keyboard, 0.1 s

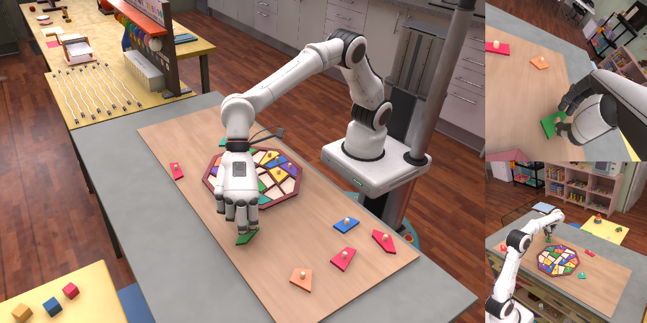R 1 732 708, -1 100 0, 1 0 -100, 25, tips 21 44 177, 34 89 178, 9 90 178, -14 57 94, -31 56 84. Base. Camera 797, -1 60 80, 100 1 0

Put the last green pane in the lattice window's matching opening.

> f5 x11
